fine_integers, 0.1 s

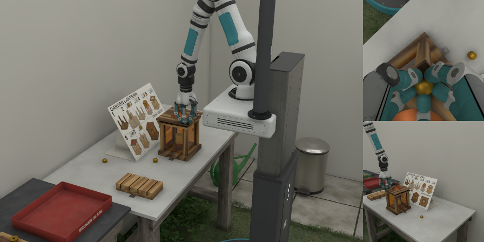R 371 -60 221, 0 0 -100, 100 -5 0, 18, tips 0 -16 146, 16 -6 146, 11 14 146, -10 14 146, -16 -4 146. Base. Camera -486 1676 1073, 41 -81 -41, -89 -45 -1
37067,-5969,22086,22727,21630,-32,1787,0,-1578,14643,1578,-625,14612,1064,1367,14648,-1028,1442,14631,-1612,-419,14628,0,0,0

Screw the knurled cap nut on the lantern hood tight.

37205,-5969,22170,26967,16029,-7,304,0,-53,13774,-392,312,13252,-271,-336,13334,293,-352,13318,619,-47,13235,2,-5,0
